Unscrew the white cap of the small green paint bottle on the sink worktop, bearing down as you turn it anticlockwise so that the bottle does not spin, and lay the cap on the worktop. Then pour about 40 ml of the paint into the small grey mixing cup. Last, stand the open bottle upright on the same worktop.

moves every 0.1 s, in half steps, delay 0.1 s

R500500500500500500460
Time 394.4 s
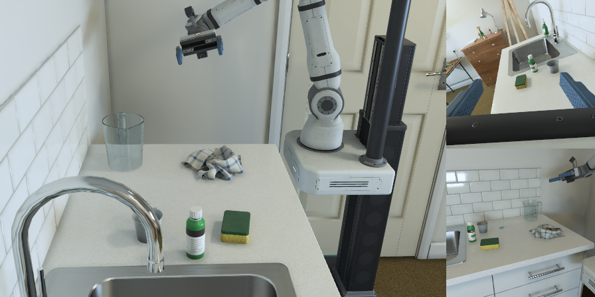C525 R487593603507516402403526498110e567541651

R502504482504498499460
R504514456511496495460
R504524420519494492461
R506534394525492491500
R506540378529492492500
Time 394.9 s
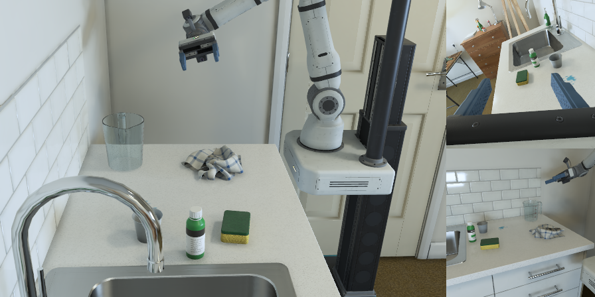C525 R488597592510525404405530497081e567541649

R507544374531492494500
R507544374529494496500
R507544374527494497500
R507546374526496499500
R504548375526496501500
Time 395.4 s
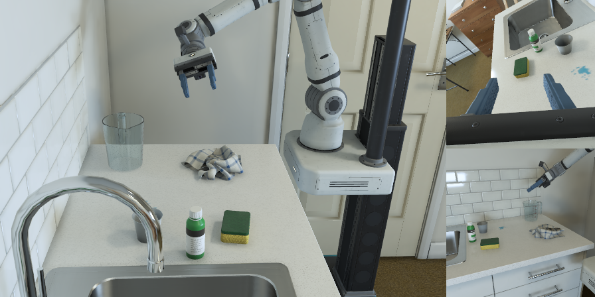C525 R490609557519549415406534499064e561543636

R504548375524498505500
R504550375521498507500
R504552377521498509500
R502552377519498511500
R500554377519498513500
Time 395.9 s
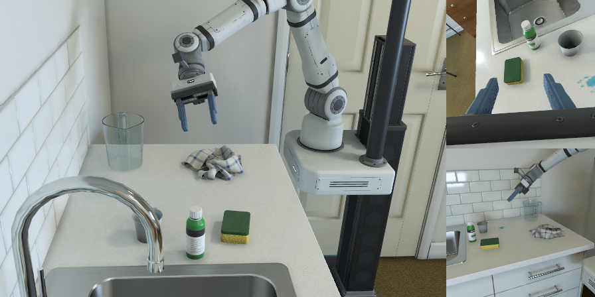C525 R491621529518564426405530503064e554548623

R500556377516500514500
R500558379514500516500
R500562381512500520500
R498562389509498521500
R497560401505498523500
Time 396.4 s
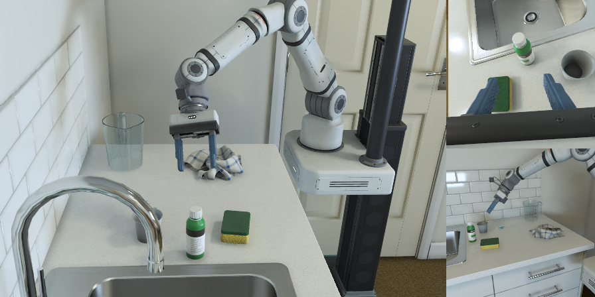C525 R491637496508576436401514504064e548563599

R496550423501498522500
R495542443499500520500
R496528467498500514500
R498514486
hold
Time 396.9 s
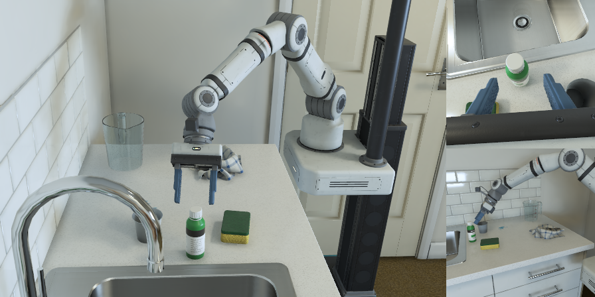C525 R491646483498577436400500503064e547570590

hold
hold
R501514492500500500491
R504528482
R508546471
R507550463
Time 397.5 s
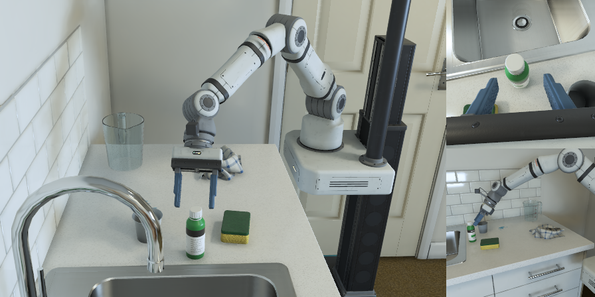C525 R491649481498577436400500503064e547572589

R503548464
R500542466
R501530476
R500520484
R499508492
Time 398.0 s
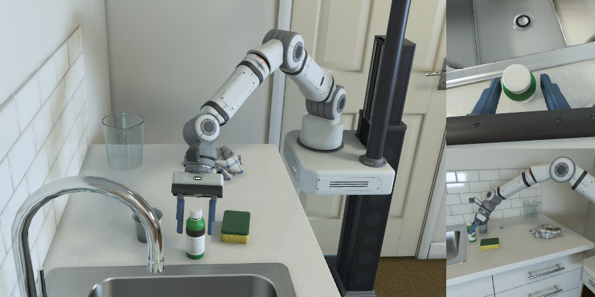C525 R492660473498577436400500503055e545581582

hold
hold
hold
R500500500500500500493
hold
hold
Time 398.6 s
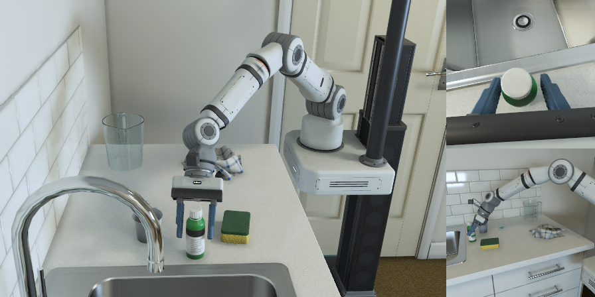C525 R492661472498577436400500503055e545582581

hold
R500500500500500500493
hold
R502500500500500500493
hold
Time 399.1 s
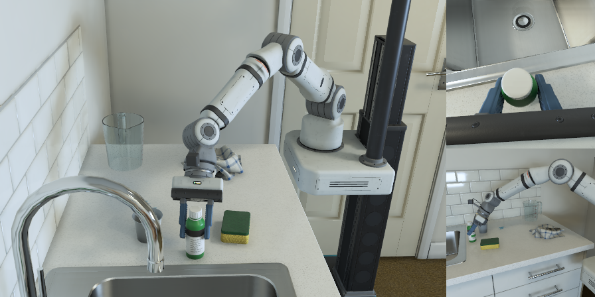C525 R492661472498577436400500503040e545582581

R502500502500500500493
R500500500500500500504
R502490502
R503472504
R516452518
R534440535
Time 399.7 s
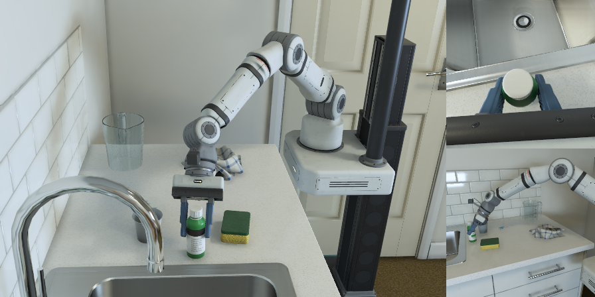C525 R493658473498577436400500503041e546578583

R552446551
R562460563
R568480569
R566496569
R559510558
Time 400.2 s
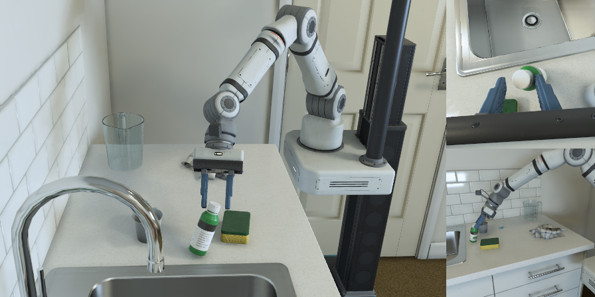C525 R505648485498576435400500504041e555563593

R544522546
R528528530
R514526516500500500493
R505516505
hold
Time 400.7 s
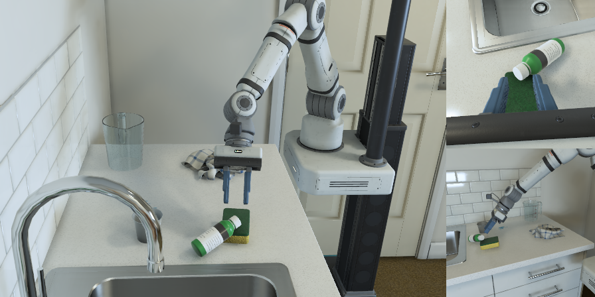C525 R515652495498576435400500503034e560557599

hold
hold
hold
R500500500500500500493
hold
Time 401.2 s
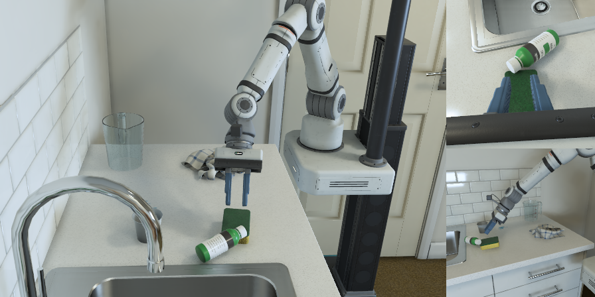C525 R515653495498576436400500503027e560557599

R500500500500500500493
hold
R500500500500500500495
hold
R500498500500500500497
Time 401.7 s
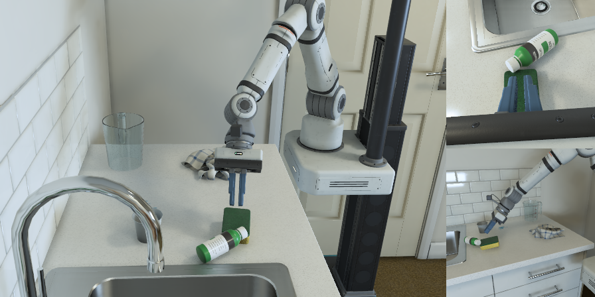C525 R515653495498576436400500503006e560557599

hold
R500500498503494506540
R503502492510476519540
R506504485518456535540
R505504480526436550540
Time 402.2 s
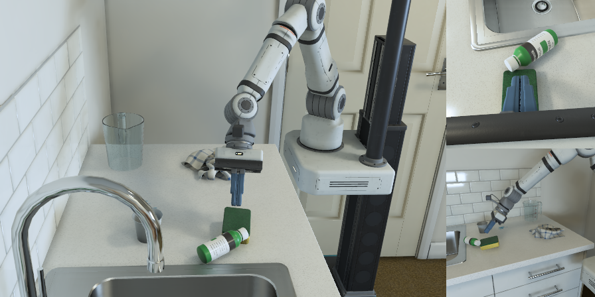C525 R515653494498579438401492493009e560558597

R503502478531426558540
R501502480532422563540
R501502480532422565532
R498502482532422565500
R494502481532422565500
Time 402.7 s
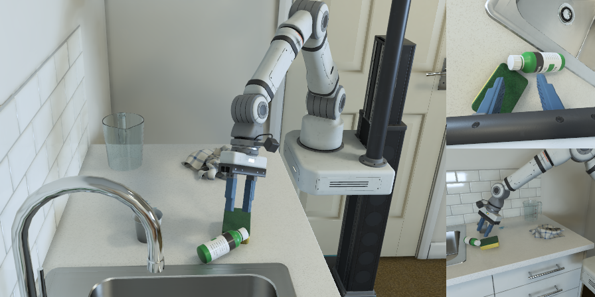C525 R516654490490589455434460436050e562562591

R492504481534424565500
R493506479534426565500
R491508479532428565500
R489510476532428565500
R485514474532430565500
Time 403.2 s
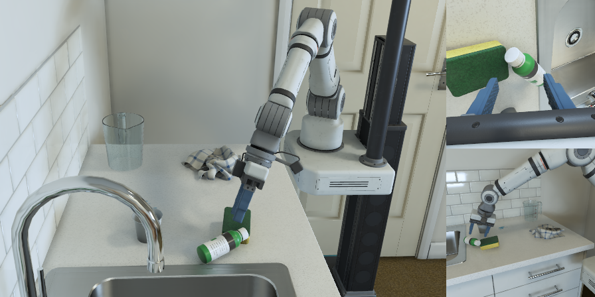C525 R514656485465587466512468406064e567565584

R482526469529442558500
R474544464517464537500
R466558463506484517500
R466556469
R473546478500500502500
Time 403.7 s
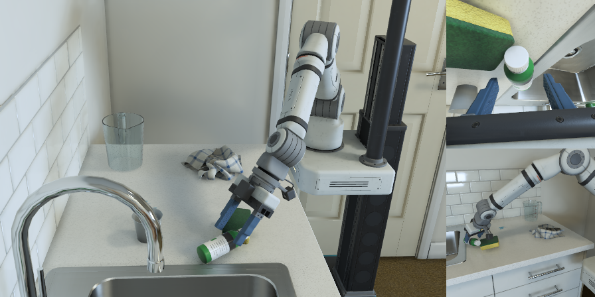C525 R509664477447577464556500417064e568574575

R482528485
R487518490
hold
hold
hold
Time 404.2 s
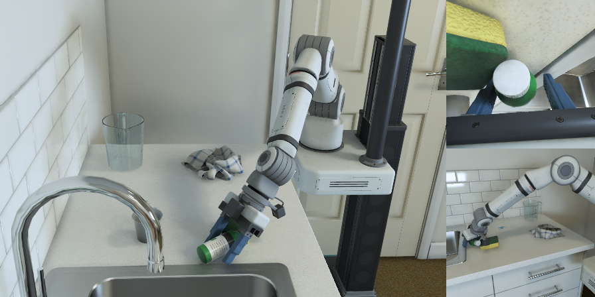C525 R504672473446576464556500417064e565581571

hold
R500500500500500500493
hold
hold
R500500500500500500493
hold
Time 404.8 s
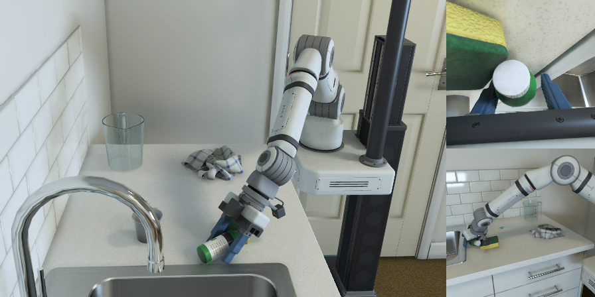C525 R504672473446576464556500417057e565581571

R500500500500500500493
hold
R500498500500500500493
hold
hold
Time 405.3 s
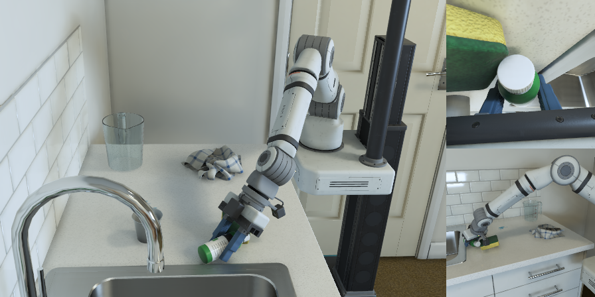C525 R504672473446576464556500417041e565581571

hold
R500486500500500500493
R502470502500500500504
R505448511497510492500
R508440519492522481500
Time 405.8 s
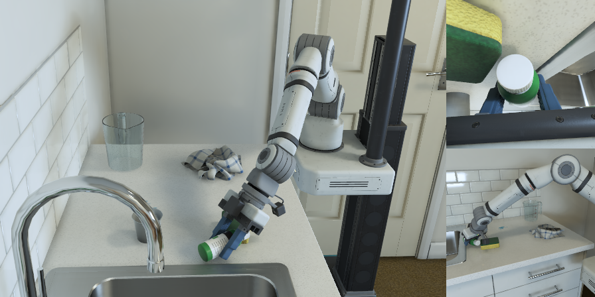C525 R504669473446576464556500417041e565579572

R511442526488538466500
R512458530486550454500
R514472528485558446500
R514480528483560443500
R517484526481560443500
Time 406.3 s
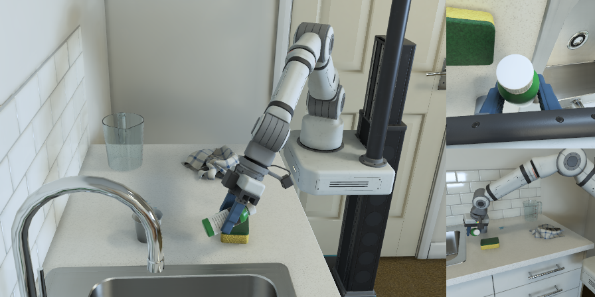C525 R507657480463589473516477404041e563573578

R517486526481560445500
R519490525481558445500
R519492525481556445500
R517492524479556445500
R515492524479556445500
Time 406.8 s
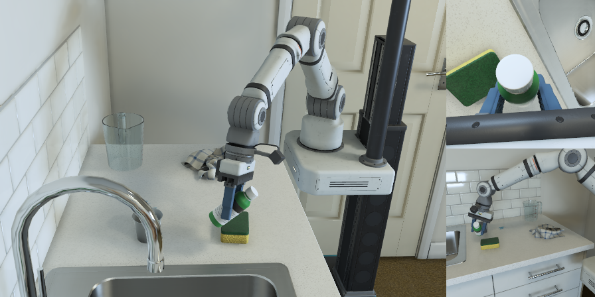C525 R511655485490595470460468414041e559570582

R515496522479554445500
R515496520477554445500
R514498520477552448500
R512500520478548453500
R512508520483536463500
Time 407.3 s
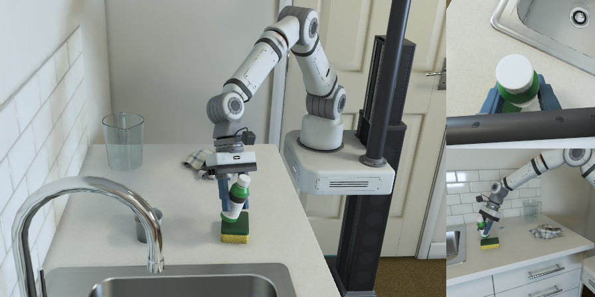C525 R515653491516584448412488454041e554564593

R510516519487524474500
R506520515
R503520508499504496500
R502512502
hold
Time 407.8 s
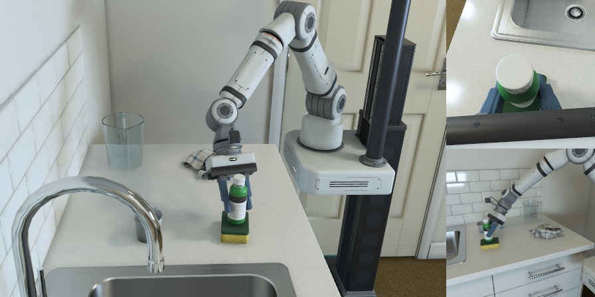C525 R516657495520577439405500468041e553563595

R500500500
hold
hold
R500502502496500499500
R500502502492500497500
R500502502492500497500
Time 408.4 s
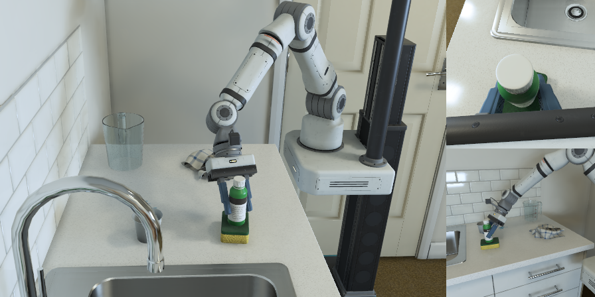C525 R517658495521575437405500468041e553563595

R500502502492500497500
hold
hold
hold
R500504500500500500514
hold
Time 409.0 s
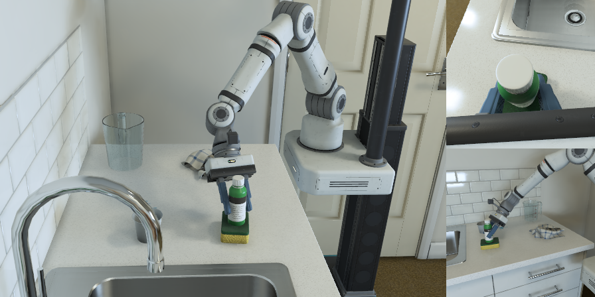C525 R516658495522573435405500468041e552563595

hold
hold
R500496500
R500484502502500500500
R499472506508500503500
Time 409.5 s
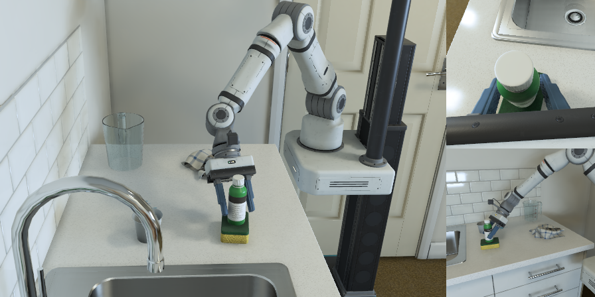C525 R516658495522573435405500468055e552563595

R499462508521498507500
R499460508535498511500
R497462506546500516500
R499468508552500517500
R497472508554500519500
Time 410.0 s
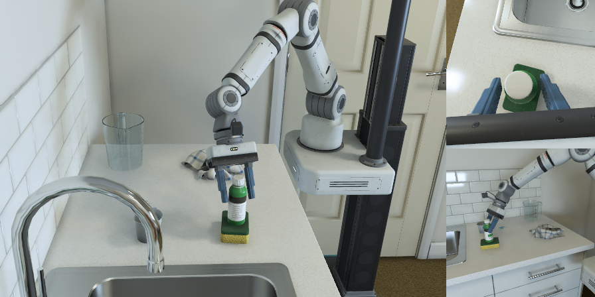C525 R516650497517586452405500467055e556561595

R495474507552502519500
R497474504546502516500
R499474504539500513500
R498480502529500510500
R500484502519500507500
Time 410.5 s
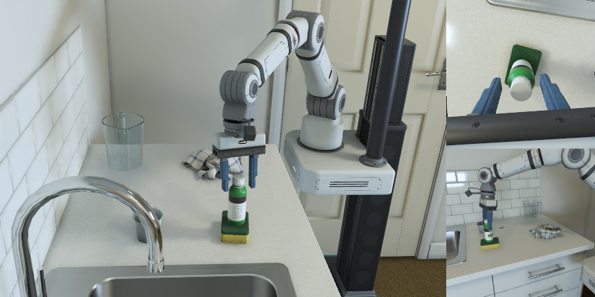C525 R516643498503600491405500468055e558569584

R500490500510500503500
hold
hold
hold
R500498502500500500460
R499498504500500500460
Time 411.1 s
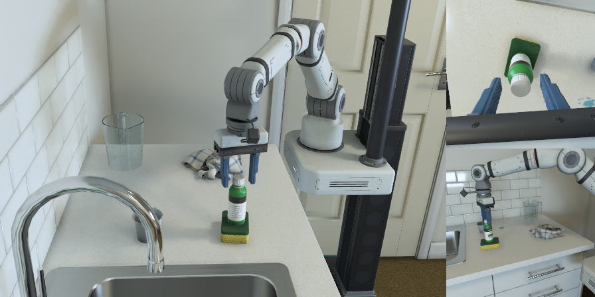C525 R515641498500600500405500468055e559572581

R499498504500500500460
R502500502500500500460
R500500500500500500460
R500498500500500500466
R500498500
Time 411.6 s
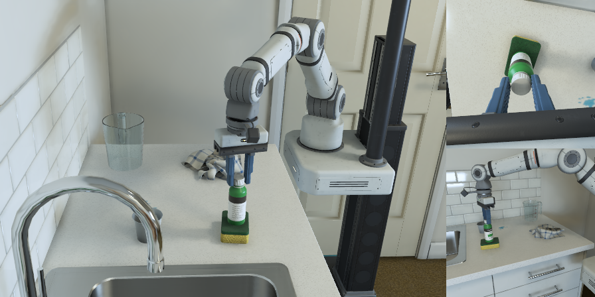C525 R515641499500600500405500468026e559571581

hold
hold
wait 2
R500506500
R500518500
R500530500
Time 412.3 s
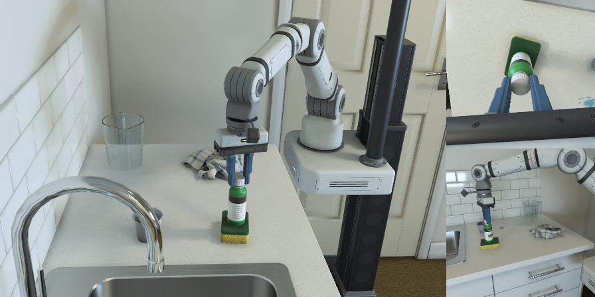C525 R515641499500600500405500468026e559571581

R500536500
R500538498
R500536498
R500536500
R498536500
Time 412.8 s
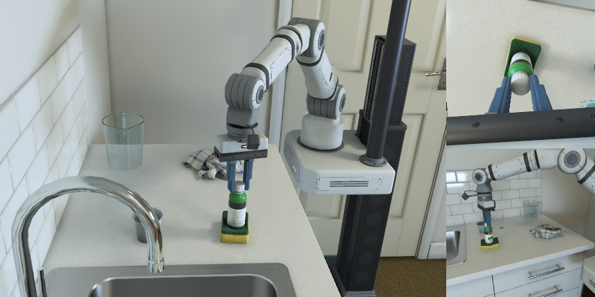C525 R516645499499600499405499468026e559572581

R498534500
R498536498
R498538498502478498500
R498538498502440498500
R498538500504410501500
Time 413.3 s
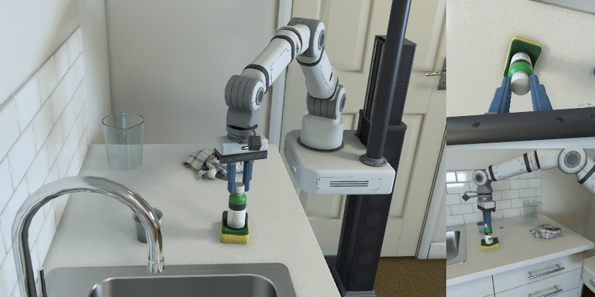C525 R515646499500600499412499453026e558572581

R500538500504398501500
R500540498504396501500
R498540498504394499500
R498540498504394499500
R498542498504392499500
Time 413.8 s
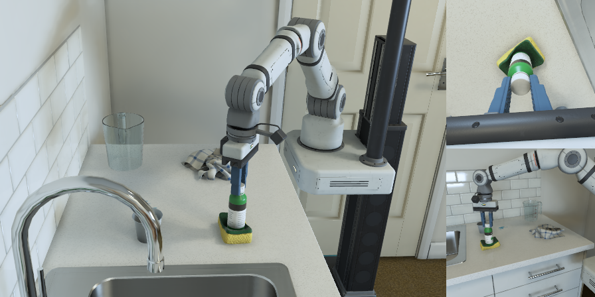C525 R515646499499600499471499404026e559572581

R500542500504402499500
R500542498504438499500
hold
R498542498502494498500
hold
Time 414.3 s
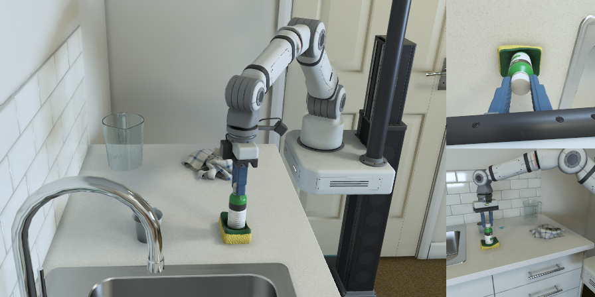C525 R516646499499600499524499403026e559572581

hold
R500538500
R500514500
R496486501504502499500
R483456510504516499500
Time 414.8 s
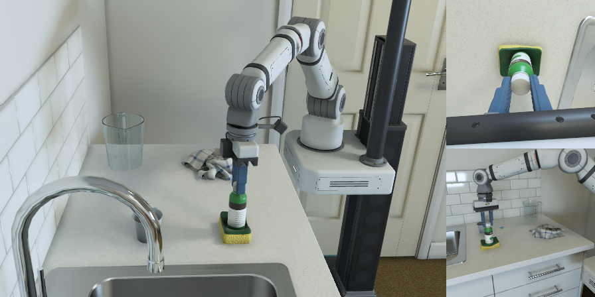C525 R515644499499600499525499403026e559571581

R465436524502536498500
R438450540502570498500
R421480552502600498500
R414518555502612498500
R421534552502606500500
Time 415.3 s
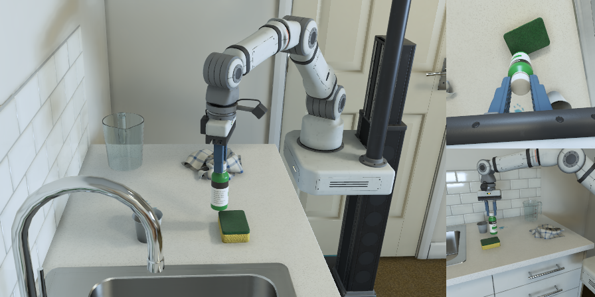C525 R502636507501600501471501404026e554571585

R442550539502576500500
R465558524502544500500
R485552510502518500500
R495536505
R500516502
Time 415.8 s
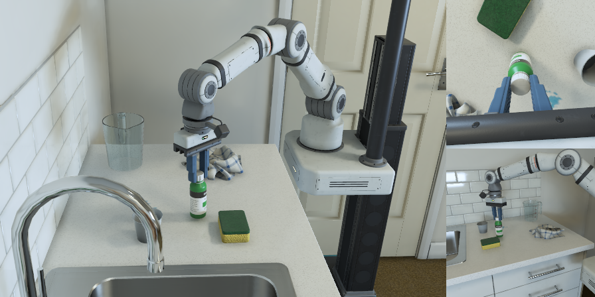C525 R491648514502600502430503429026e547573587

R502506500500500502500
hold
R500504500500500500500
hold
hold
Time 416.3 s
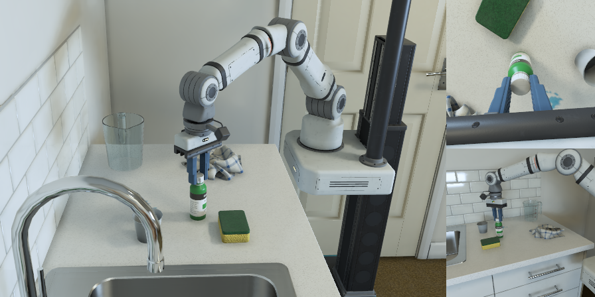C525 R491648515501600502430502429026e547573587

R500514498
R500522498
R500526500
R500528498502492500500
R500528498502452498500
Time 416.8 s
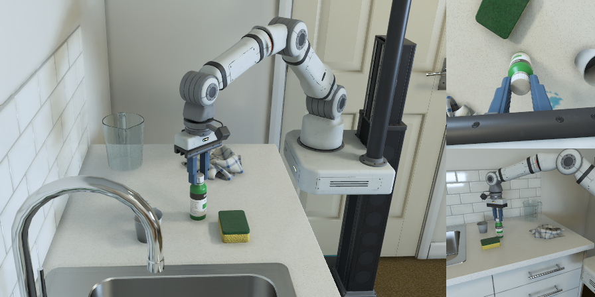C525 R492648515500600501431501428026e547573587

R500528498502408498500
R498528498500382498500
R500528498500378498500
R500528498502376498500
R500528498502376498500
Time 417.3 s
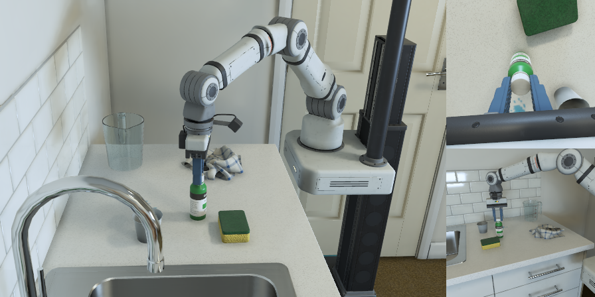C525 R492648515500600501504501400026e547573587

R500528498503376496500
R500528498503376496500
R500528498500374498500
R500528500500374498500
R500528500503376496500
